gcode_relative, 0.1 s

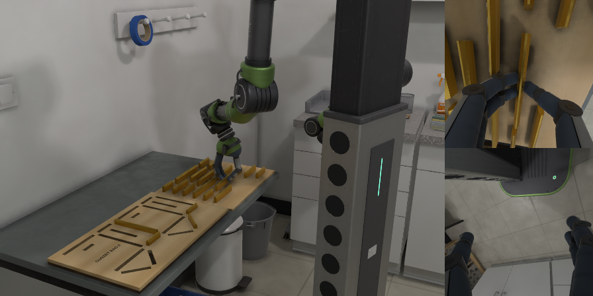R 71 -221 804, -28 0 -96, 96 0 -28, 126, tips 0 -75 146, 12 74 147, -12 74 147. L 362 85 837, 10 4 -99, -93 -35 -11, 4, tips 0 13 144, 12 -8 146, -12 -8 146. Base. Camera -803 1182 1484, 70 -64 -32, -68 -73 -1

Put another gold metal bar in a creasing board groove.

T2 G91 G1 X-0.3 Y5.1 Z8.9 A0.0 B0.0 C-1.5 S0.0
